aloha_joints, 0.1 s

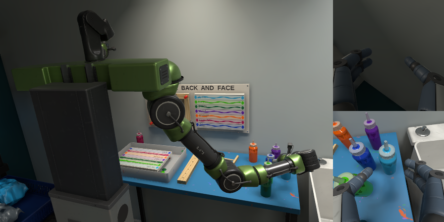R joints 58 29 68 65 -105 25, 563 -631 114, 81 -1 -58, -2 -100 0, 64, tips 0 -41 146, 12 40 146, -12 40 146. L joints 20 62 100 0 -80 0, 758 462 776, 80 28 53, 50 18 -85, 65, tips 0 41 145, 12 -41 146, -12 -41 146. Torso joints 645. Base. Camera -678 -573 805, 87 39 -30, 38 -92 -10
[0.349, 1.080, 1.753, 0.003, -1.398, -0.003, 0.52, 0.000, 0.041, 0.145, 0.012, -0.041, 0.146, -0.012, -0.041, 0.146, 1.014, 0.515, 1.186, 1.127, -1.830, 0.445, 0.51, 0.000, -0.041, 0.146, 0.012, 0.040, 0.146, -0.012, 0.040, 0.146, 0.645, 0.000, 0.000, 0.000]

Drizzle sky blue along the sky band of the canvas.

[0.349, 1.080, 1.753, 0.003, -1.398, -0.002, 0.52, 0.000, 0.042, 0.145, 0.012, -0.041, 0.146, -0.012, -0.041, 0.146, 1.012, 0.526, 1.148, 1.115, -1.835, 0.419, 0.50, 0.000, -0.041, 0.146, 0.012, 0.040, 0.146, -0.012, 0.039, 0.146, 0.645, 0.000, 0.000, 0.000]
